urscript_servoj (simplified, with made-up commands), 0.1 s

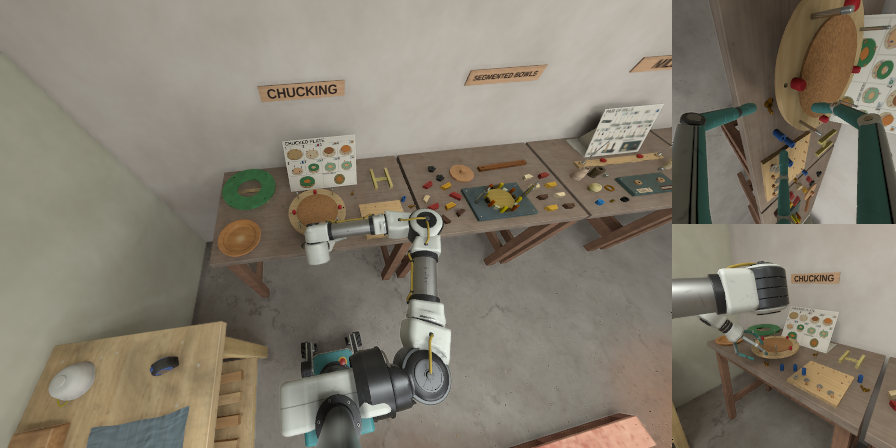R joints 98 27 -102 110 -131 91 -58, 603 -80 80, 63 -24 -74, 58 -49 65, 94, tips 0 -54 199, 46 27 199, -46 27 199. Torso joints 330. Base. Head -10 58. Camera 90 -18 1006, 52 -9 -85, -17 -98 0
servoj([1.7018, 0.4677, -1.7783, 1.9197, -2.2780, 1.5965, -1.0184])
rq_move(117)
set_thumb([0.000, -0.054, 0.199])
set_index([0.046, 0.027, 0.199])
set_middle([-0.046, 0.027, 0.199])
set_torso([0.330])
set_base([0.000, 0.000, 0.0000])
set_head([-0.1744, 1.0116])

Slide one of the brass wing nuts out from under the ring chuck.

servoj([1.6913, 0.3166, -1.9407, 1.8881, -2.4929, 1.7246, -1.0008])
set_middle([-0.047, 0.027, 0.199])
set_head([-0.1734, 1.0118])
